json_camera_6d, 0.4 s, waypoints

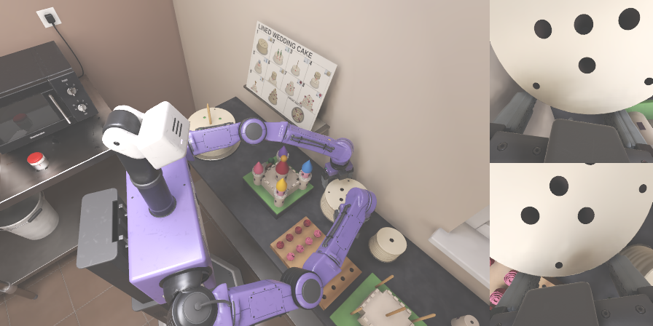R 403 218 1037, 16 46 87, 99 -6 -15, 90. L 385 77 1133, 17 59 79, -96 29 -1, 90. Base. Camera 1073, -2 -61 -79
{"right": {"position": [0.403, 0.218, 1.037], "rotation": [0.018, -0.884, 0.467, 0.986, -0.060, -0.153], "gripper": 0.090}, "left": {"position": [0.385, 0.077, 1.133], "rotation": [0.231, 0.751, -0.619, -0.957, 0.289, -0.007], "gripper": 0.090}, "base": [0.000, 0.000, 0.000]}

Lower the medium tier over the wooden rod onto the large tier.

{"right": {"position": [0.368, 0.170, 0.991], "rotation": [0.076, -0.903, 0.423, 0.981, -0.009, -0.195], "gripper": 0.089}, "left": {"position": [0.369, 0.058, 1.077], "rotation": [0.125, 0.741, -0.660, -0.977, 0.206, 0.047], "gripper": 0.089}, "base": [0.000, 0.000, 0.000]}
